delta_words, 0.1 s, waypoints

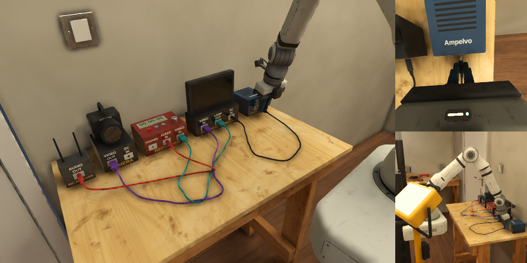R 221 462 873, -14 96 22, 84 0 54, 10. Base. Camera 500, -3 53 84, 100 6 0

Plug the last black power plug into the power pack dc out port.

R left 6 away 10 cw 1 close 10 B499500500
